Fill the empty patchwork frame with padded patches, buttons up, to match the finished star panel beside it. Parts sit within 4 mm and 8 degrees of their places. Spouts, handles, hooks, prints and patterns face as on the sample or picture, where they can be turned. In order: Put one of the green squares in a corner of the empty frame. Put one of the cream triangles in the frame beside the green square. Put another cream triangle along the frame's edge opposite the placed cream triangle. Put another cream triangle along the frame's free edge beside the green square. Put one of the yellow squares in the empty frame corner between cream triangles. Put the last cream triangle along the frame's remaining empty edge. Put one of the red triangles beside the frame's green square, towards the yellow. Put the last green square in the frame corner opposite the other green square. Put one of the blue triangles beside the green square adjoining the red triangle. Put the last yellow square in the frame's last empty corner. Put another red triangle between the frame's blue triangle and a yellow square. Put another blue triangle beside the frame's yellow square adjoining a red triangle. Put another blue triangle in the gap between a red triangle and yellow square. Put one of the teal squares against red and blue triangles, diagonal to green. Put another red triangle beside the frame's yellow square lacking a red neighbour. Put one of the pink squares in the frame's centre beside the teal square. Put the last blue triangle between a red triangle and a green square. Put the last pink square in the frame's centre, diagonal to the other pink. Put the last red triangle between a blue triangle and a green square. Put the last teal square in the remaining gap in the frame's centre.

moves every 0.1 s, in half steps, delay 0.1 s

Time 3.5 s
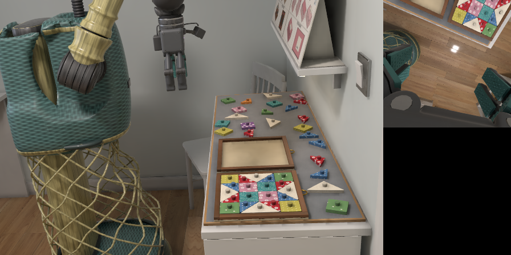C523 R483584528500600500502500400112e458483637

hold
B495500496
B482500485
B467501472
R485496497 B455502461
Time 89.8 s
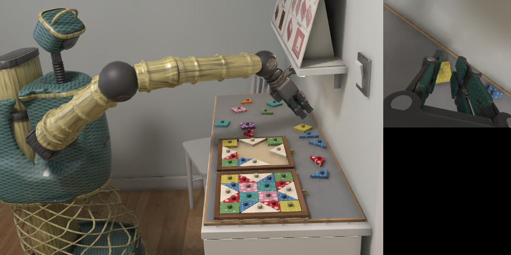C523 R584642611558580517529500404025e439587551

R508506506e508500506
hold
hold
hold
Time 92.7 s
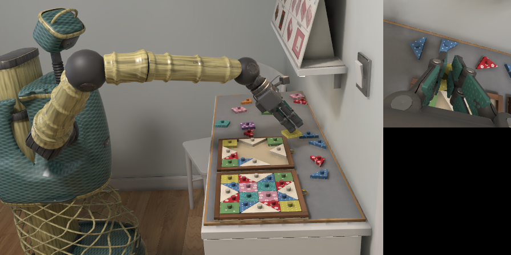C523 R567640574561578492486500401012e420575543

R453500409498528500500e454484480
R454502414498528500500e459486485
R458506422500528502500e467486490
R468512438500524502500e479488497
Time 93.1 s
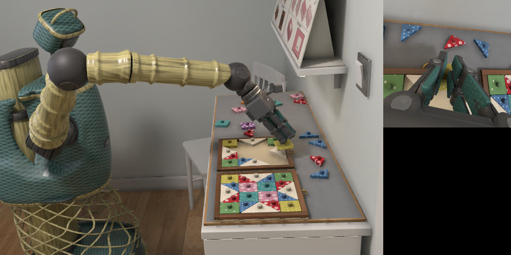C523 R557641555558579479466500406012e410572538

R479518458498520500500e492494500
R488518478498514500500e499498502
R496508493e501496504
hold
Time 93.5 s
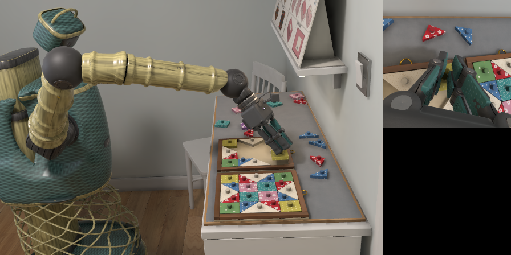C523 R553644546555579472455499411012e407571537

hold
hold
R500510500
R498518500500498500500
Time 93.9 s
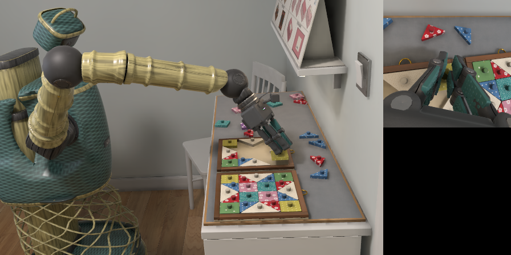C523 R553644546555579472455499411012e408570538

R499520502
R499518502
R500516502
R502514500
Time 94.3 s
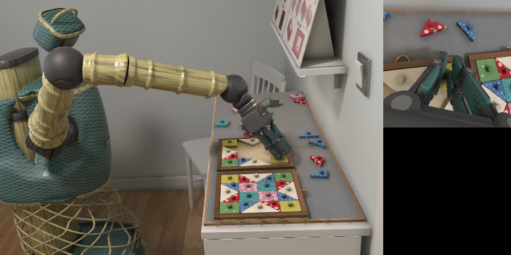C523 R553649546555579472455499410012e408571537

R501508498
hold
hold
R500502500500500500513
hold
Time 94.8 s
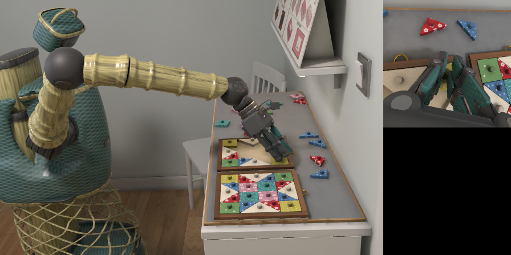C523 R553650546555579472456499410012e409571537

hold
hold
R502498500
R502484500
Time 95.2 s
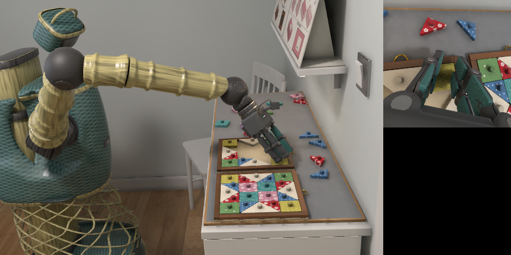C523 R553650546555579472455499410025e409571537

R504466501e496498501
R519454504498496500500e504502501
R542456502498490500500e521512503
R570474501500486500500e547526507
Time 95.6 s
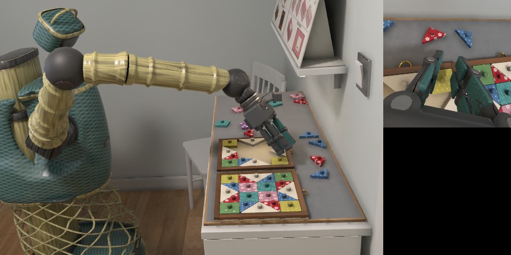C523 R556643546555579473458499409025e409571538

R591490501500484500500e567540513
R597500499500482500500
R589506501500482498500
R566512500499486496500
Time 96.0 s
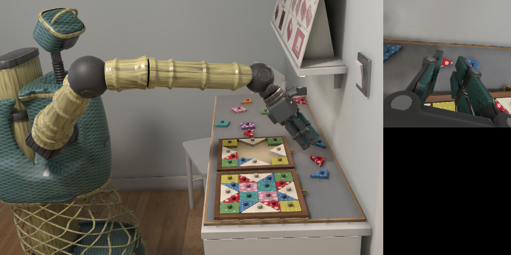C523 R576641546557580480469499405025e422579540

R541514500500490498500
R519508502500494498500
hold
R500498500
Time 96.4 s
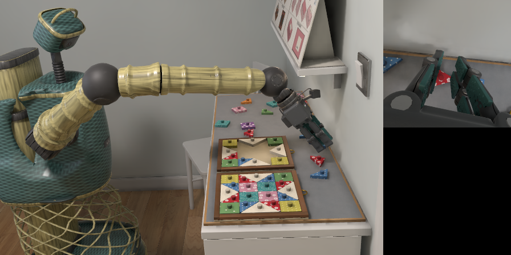C523 R583644546559579484475499403025e430585542

hold
R500504502
R499520502
R499536504e502516489
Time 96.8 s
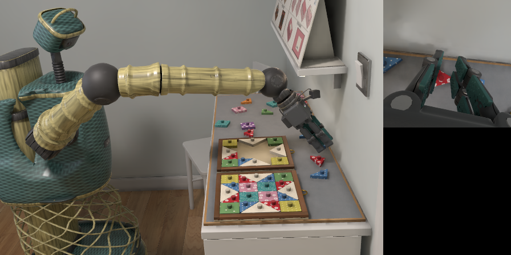C523 R583644546559579484475499403025e430585542

R501536504502500500500e503516489
R500526500
R498510500
hold
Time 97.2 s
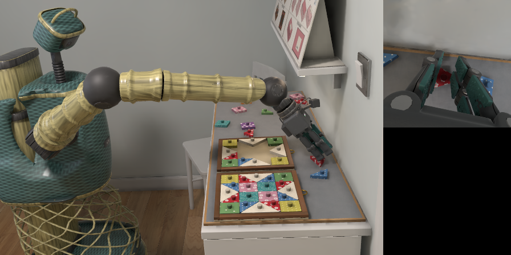C523 R583651547560579485475500403025e431588541

hold
R500500502500500500475
hold
hold
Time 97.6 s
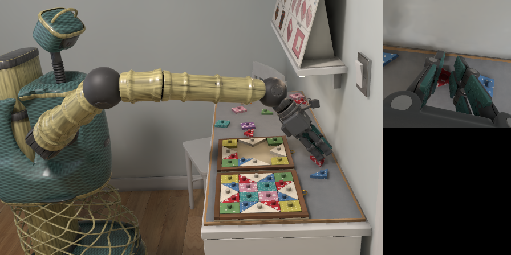C523 R583651547560579485475500403012e431588541

hold
R500496500
R500480500
R496462501498498500500
R479454505498492500500
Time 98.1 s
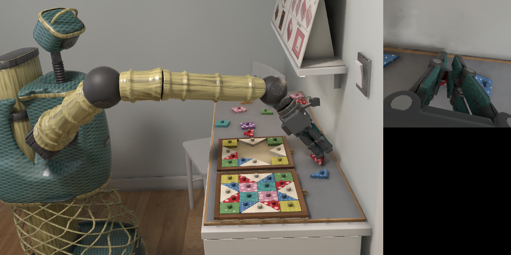C523 R584649547560579485476500403011e431587541

R459456508500484500500
R434466506500476500500e431498445
R414482509500472500500e415506430
R400492512500470500500e406512426
